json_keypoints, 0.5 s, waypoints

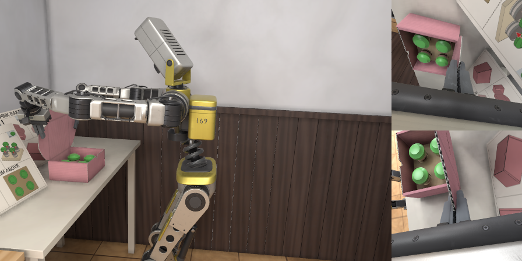R 585 -224 183, 2 59 -81, 100 -4 0, 2. L 596 85 218, -2 -41 -91, 100 -4 -1, 2. Base. Camera -85 1388 602, 3 -97 -24, -100 -4 4
{"right": {"points": [582.5, -294.6, 280.4, 573.6, -224.0, 183.1, 595.8, -224.7, 183.1]}, "left": {"points": [598.8, 133.6, 327.7, 607.3, 84.5, 218.0, 585.3, 85.3, 218.1]}, "base": [0.0, 0.0, 0.000]}

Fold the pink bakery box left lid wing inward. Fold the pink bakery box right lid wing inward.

{"right": {"points": [551.1, -289.1, 280.4, 560.2, -218.7, 183.2, 579.6, -224.1, 183.1]}, "left": {"points": [573.5, 131.9, 327.7, 592.9, 86.2, 218.1, 573.3, 82.1, 218.1]}}
